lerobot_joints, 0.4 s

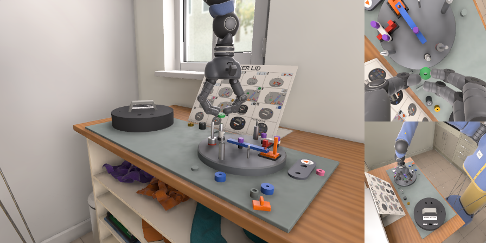R joints 115 26 -125 101 -62 18 2, 785 -130 104, -2 1 -100, -94 34 2, 10, tips 0 -20 159, 15 20 160, -15 6 159. Torso joints 716. Base. Camera 362 -701 278, 43 86 -27, 89 -45 -1
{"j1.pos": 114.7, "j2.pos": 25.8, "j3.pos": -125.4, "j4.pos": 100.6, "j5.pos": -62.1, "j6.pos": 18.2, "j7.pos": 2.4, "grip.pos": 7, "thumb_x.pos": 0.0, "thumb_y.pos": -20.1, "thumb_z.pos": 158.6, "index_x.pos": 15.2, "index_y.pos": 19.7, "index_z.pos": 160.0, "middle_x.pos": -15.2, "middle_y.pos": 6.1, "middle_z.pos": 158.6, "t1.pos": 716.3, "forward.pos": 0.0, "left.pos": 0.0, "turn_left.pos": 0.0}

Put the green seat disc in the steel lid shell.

{"j1.pos": 116.6, "j2.pos": 36.8, "j3.pos": -126.5, "j4.pos": 104.0, "j5.pos": -65.2, "j6.pos": 16.8, "j7.pos": 14.6, "grip.pos": 0, "thumb_x.pos": 0.0, "thumb_y.pos": -17.8, "thumb_z.pos": 156.9, "index_x.pos": 15.2, "index_y.pos": 15.6, "index_z.pos": 158.3, "middle_x.pos": -15.2, "middle_y.pos": 6.1, "middle_z.pos": 158.5, "t1.pos": 716.3, "forward.pos": 0.0, "left.pos": 0.0, "turn_left.pos": 0.0}
